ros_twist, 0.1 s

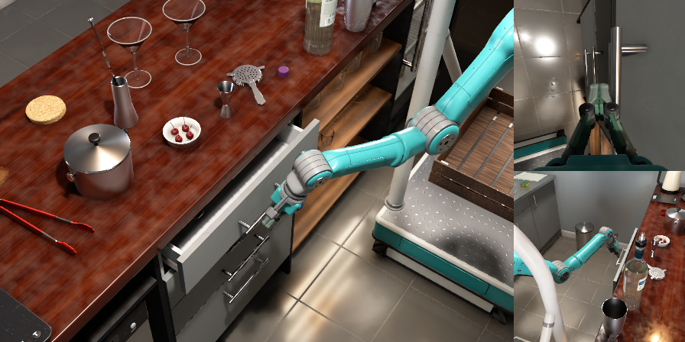R 990 -353 783, 24 -36 -90, 0 -93 37, 0. Camera 1880 252 2187, -54 -39 -75, -59 81 0

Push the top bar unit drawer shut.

twist: {linear: {x: 0.002, y: -0.122, z: -0.002}, angular: {x: 0.00, y: 0.00, z: 0.00}}
gripper: {position: 0.000}
